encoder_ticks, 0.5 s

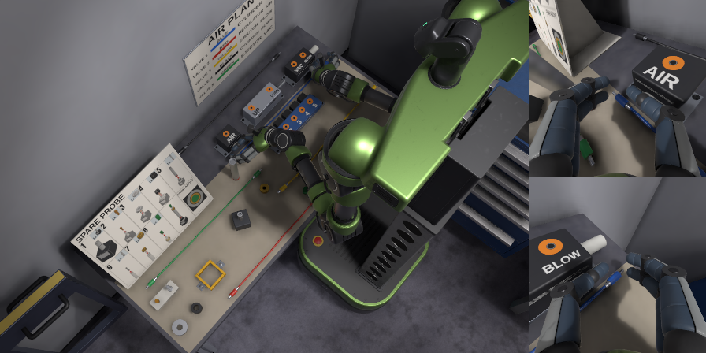R joints -9 -14 97 155 32 -53, 514 -285 60, 50 -71 -50, -65 -69 32, 24, tips 0 -21 146, 12 20 146, -12 20 147. L joints -23 -11 94 140 41 -33, 509 215 59, 48 72 -50, 66 -67 -33, 24, tips 0 21 146, 12 -20 147, -12 -20 147. Torso joints 687. Base. Camera -107 697 1862, 25 -25 -94, -75 -66 -2
1942,1885,3151,3810,2416,1441,24,0,-21,146,12,20,146,-12,20,147,1781,1917,3123,3641,2517,1677,24,0,21,146,12,-20,147,-12,-20,147,687,0,0,2048

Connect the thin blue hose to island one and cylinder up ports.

1957,1885,3121,3857,2372,1378,26,0,-22,146,12,21,146,-12,21,147,1797,1913,3097,3653,2456,1650,26,0,22,146,12,-21,147,-12,-21,147,687,0,0,2048
